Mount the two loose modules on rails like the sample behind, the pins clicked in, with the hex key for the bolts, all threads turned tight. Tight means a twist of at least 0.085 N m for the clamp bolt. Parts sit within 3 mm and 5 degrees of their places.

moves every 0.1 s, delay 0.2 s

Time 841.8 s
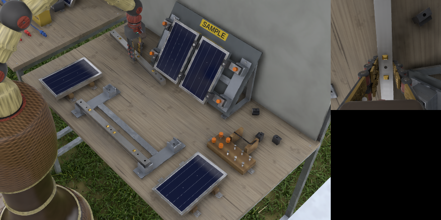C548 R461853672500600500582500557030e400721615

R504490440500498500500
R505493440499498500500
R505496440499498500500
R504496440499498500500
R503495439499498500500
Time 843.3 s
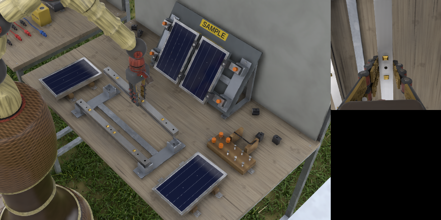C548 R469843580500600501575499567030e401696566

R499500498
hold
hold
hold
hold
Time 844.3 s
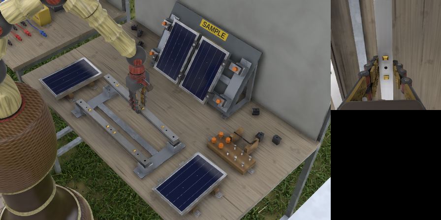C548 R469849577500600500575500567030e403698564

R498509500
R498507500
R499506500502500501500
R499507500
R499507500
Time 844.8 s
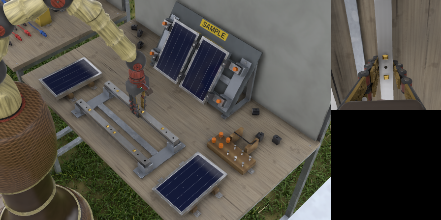C548 R469854577501600499574500567030e406702565

R497505499
R497503499
hold
hold
R497504499499501499520
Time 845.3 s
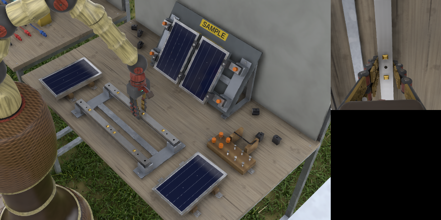C548 R469857577500600501574499567030e408704564

hold
hold
hold
R499499500
hold
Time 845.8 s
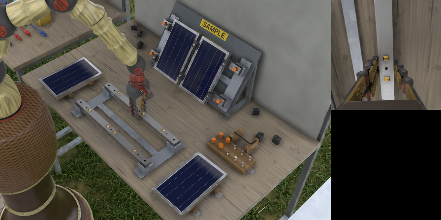C548 R469859577500600500574500567037e409705565

hold
hold
R499491499
R499479499
R499464500
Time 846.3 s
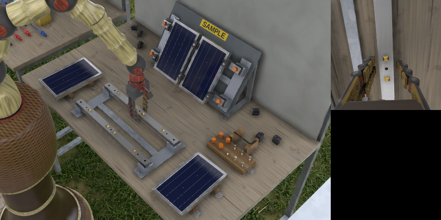C548 R469859577501600500575499566050e408705565

R498452500
R499451500
R499461500
R500477500
R501489500
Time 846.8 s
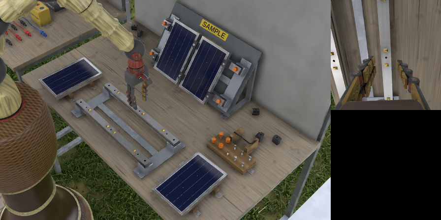C548 R469840577501600500575499566050e399694563

hold
hold
hold
hold
hold
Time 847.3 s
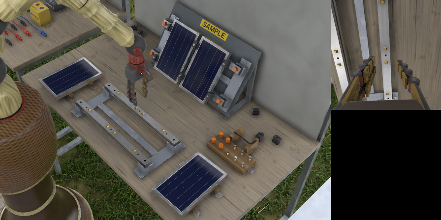C548 R469834577501600500575500566050e396691562

R497499499
hold
R498498500
hold
hold
B500499499
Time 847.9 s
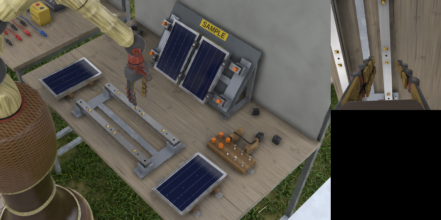C548 R469834577501600500575499566050e396691562

B499494491
B497484477
B495473461
B493464449
B492458441
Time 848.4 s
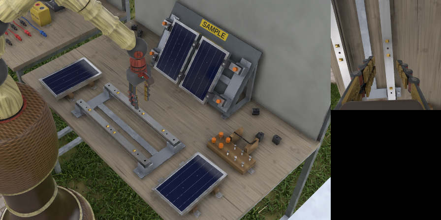C548 R473834568501600499578499563050e399691558

B492456437
B492458440
B492464448
Re507500502 B494472460
B497482475
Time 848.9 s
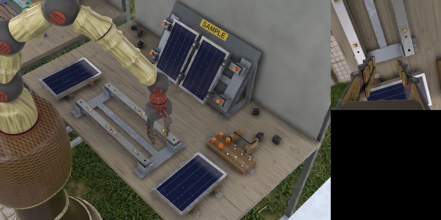C548 R491835524500600500589500546050e417691528

B499493490
hold
hold
hold
hold
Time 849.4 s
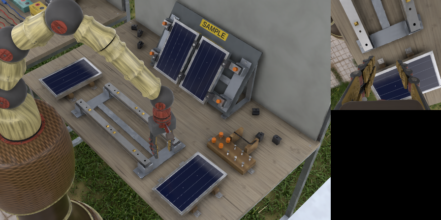C548 R495834506501600500592499539050e421690516

hold
hold
hold
R509500507500507500478
R523503514500516500500
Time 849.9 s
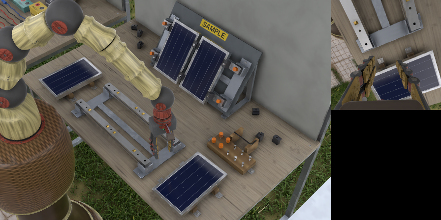C548 R495834505501600500592500539050e422690515

R537506523500525500500
R546508528500531500500
R550508531500534499500
R550508532500535499500
R551507532500536499500
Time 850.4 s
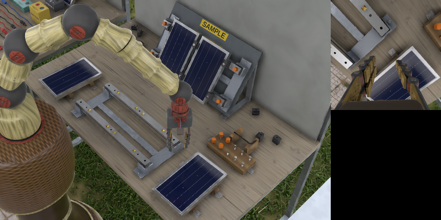C548 R513838516499600499600501499044e432698519

R551507531500536499500
R550508531500535499500
R546509528500532498500
R531513520501522498500
R515515510501512498500
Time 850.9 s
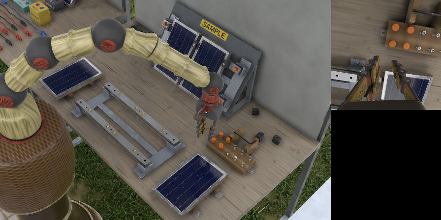C548 R541843534499600499578501438028e450717528

R504509503
hold
hold
R499498500500500500500
R499499500
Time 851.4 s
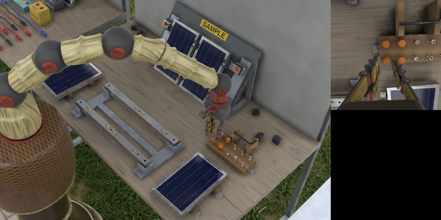C548 R548848538500600500567500426028e456727531

hold
hold
hold
R498497499
hold
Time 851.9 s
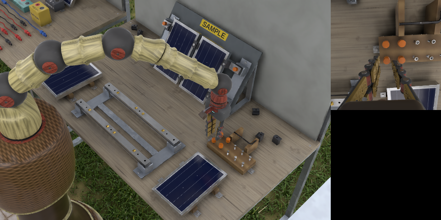C548 R548849538500600500567500426028e456728531

hold
hold
R500506500
R501514500
R500516500
R500511500
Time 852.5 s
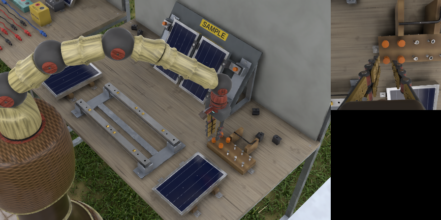C548 R548849538500600500567500426028e456729531

hold
R498499500
hold
R498498500500500500472
hold
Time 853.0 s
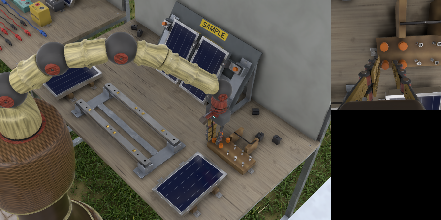C548 R549856537500600500567500426028e458733531

hold
hold
hold
hold
hold
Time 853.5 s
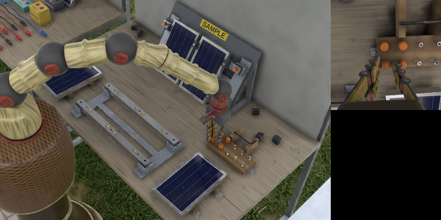C548 R549856537500600500567500426025e458733531

hold
hold
hold
hold
hold
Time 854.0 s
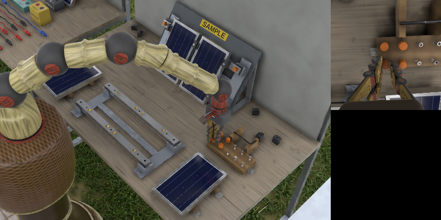C548 R549855537500600500567500426016e458733531

R498485500
R497470501
R492454505
R483450511
R469461521
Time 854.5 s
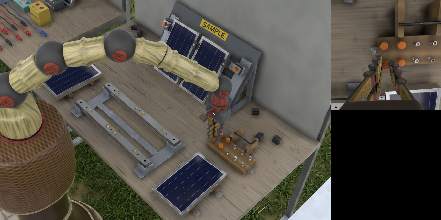C548 R549850538500600500567500426015e456729531

R456479530
R449491536
R448495537
R447497536
R448497535
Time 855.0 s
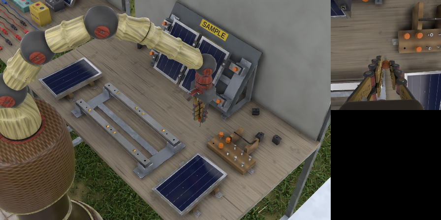C548 R531834550501600500567499426015e442708537

R448497535
R448497536
R447497536
R448497536
R448497536
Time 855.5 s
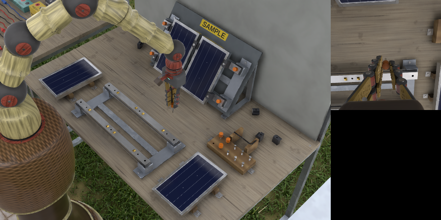C548 R503833570501600500567499426015e426696546

R448497536
R448497536
R448497536
R448498536
R448498536
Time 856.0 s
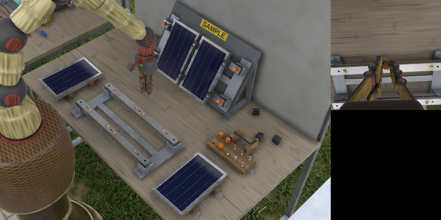C548 R475832589501600500567499426015e411688554

R449497536
R449497535
R450498535500500501500
R455499532
R468506522
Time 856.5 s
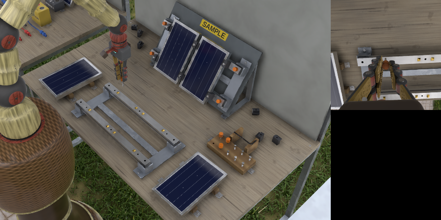C548 R447832609501600500567499426015e396684561

R483513511
R495511504
R500503500
hold
hold
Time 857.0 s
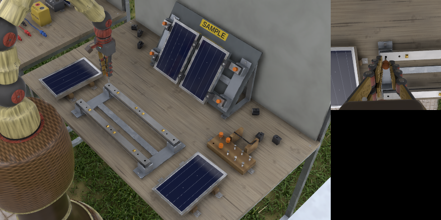C548 R433836620500600499567499426015e392686568

hold
hold
R501499499
R502500499
hold
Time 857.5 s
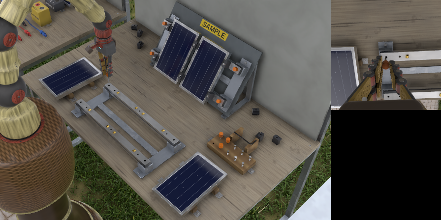C548 R432836620500600500567500426015e392686568

hold
R500498498
hold
R499500498
R498503497
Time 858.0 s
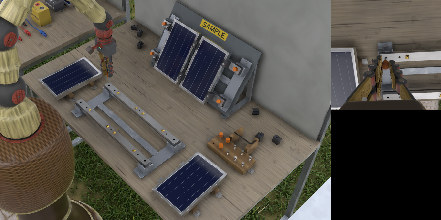C548 R433837620500600500567500426015e392686568

R497506496500500501500
R498507496
R499508497500500501500
R499508498
R500506499
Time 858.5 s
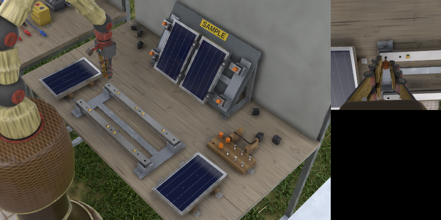C548 R432839619499600499567500426015e393687569

R500502499
hold
hold
hold
R500505499
